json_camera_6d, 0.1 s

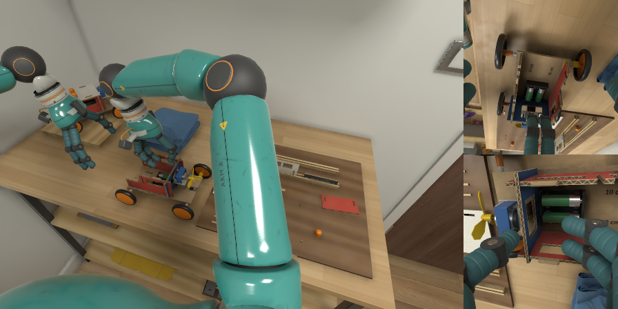R -191 17 667, 22 74 64, -94 -2 35, 37, tips 0 -28 146, 12 27 147, -12 26 146. L -358 -25 658, 32 69 65, 11 -70 70, 120, tips 0 69 145, 12 -68 146, -12 -68 146. Base. Camera 621, 3 -71 -71
{"right": {"position": [-0.191, 0.017, 0.667], "rotation": [-0.276, 0.673, -0.687, -0.935, -0.023, 0.353], "gripper": 0.037, "thumb": [0.000, -0.028, 0.146], "index": [0.012, 0.027, 0.147], "middle": [-0.012, 0.026, 0.146]}, "left": {"position": [-0.358, -0.025, 0.658], "rotation": [-0.942, 0.154, 0.298, 0.107, -0.704, 0.702], "gripper": 0.120, "thumb": [0.000, 0.069, 0.145], "index": [0.012, -0.068, 0.146], "middle": [-0.012, -0.068, 0.146]}, "base": [0.000, 0.000, 0.000]}

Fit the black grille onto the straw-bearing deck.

{"right": {"position": [-0.178, 0.013, 0.665], "rotation": [-0.242, 0.676, -0.696, -0.946, -0.006, 0.324], "gripper": 0.035, "thumb": [0.000, -0.025, 0.146], "index": [0.012, 0.025, 0.147], "middle": [-0.012, 0.025, 0.147]}, "left": {"position": [-0.358, -0.025, 0.659], "rotation": [-0.942, 0.154, 0.298, 0.107, -0.704, 0.702], "gripper": 0.119, "thumb": [0.000, 0.069, 0.145], "index": [0.012, -0.068, 0.146], "middle": [-0.012, -0.068, 0.146]}, "base": [0.000, 0.000, 0.000]}
